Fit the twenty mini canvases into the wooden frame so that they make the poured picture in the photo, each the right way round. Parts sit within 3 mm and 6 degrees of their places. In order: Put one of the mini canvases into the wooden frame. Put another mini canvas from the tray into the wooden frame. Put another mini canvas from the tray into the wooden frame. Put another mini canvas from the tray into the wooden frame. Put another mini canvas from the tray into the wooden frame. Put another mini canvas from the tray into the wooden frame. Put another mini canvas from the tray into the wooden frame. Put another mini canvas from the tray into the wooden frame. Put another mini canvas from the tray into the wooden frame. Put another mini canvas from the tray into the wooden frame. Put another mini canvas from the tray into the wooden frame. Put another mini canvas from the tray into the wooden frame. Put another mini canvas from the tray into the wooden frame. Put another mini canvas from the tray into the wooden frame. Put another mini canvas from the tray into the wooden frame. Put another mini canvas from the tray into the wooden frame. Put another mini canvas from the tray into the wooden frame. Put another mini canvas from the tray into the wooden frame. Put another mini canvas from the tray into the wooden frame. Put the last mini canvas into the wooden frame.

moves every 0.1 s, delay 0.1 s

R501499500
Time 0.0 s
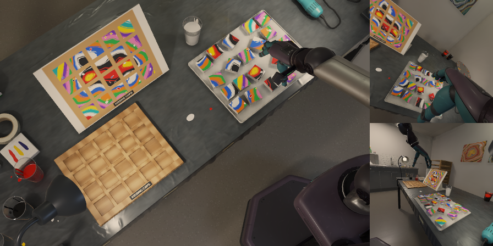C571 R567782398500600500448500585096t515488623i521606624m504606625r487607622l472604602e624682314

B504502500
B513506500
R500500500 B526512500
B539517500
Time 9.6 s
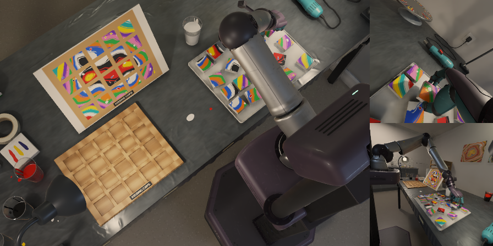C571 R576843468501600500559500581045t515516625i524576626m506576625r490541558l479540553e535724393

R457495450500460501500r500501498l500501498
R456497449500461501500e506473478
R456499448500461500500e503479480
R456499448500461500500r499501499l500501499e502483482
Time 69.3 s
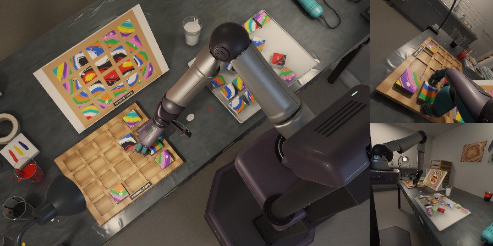C571 R472853356500600500422500438060t515510624i524586626m506584625r490540564l479539557e528722384

R501490500t500505500m500498500r500500501l500500502
R502482501500502500500t500511500i499497500m500494500r500500498l501500499
R504474503500504500500t501515499i499495500m500492499
R510473511500508500500t500496500i500499500m500501500r500500501l500500501
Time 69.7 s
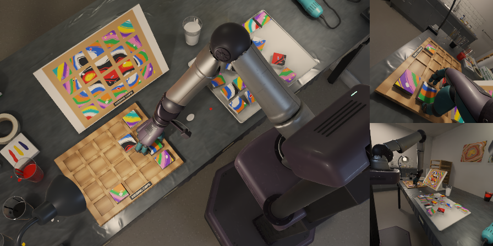C571 R472849356500600500421500438051t515517625i523583626m506582625r490540564l479540558e530717381

R520478524500511500500m500503500r500500502l500500502
R531486537500514500500
R539492547500515500500l500500501e538489524
R543495551500516500500t500499500i500501500e539491525
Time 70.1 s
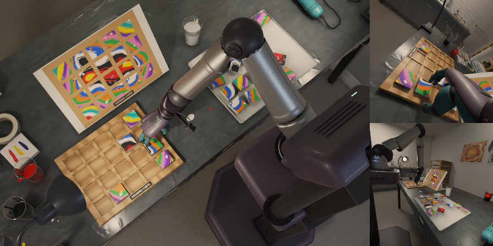C571 R480842367500600500413500451057t515511625i524582626m506583625r490540566l479540560e539711384

R544497553500516500500e538493522
R545499553500516500500e534493517
R545500553501515500500
R545499554501516500500
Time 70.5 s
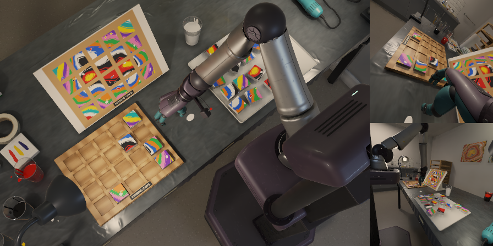C571 R492842383500600500406500466057t515511625i524583626m506583625r490540566l478539560e551709391

R545499554500516500500
R545499554500516500500
R545500554500515500500
R545500554500515500500
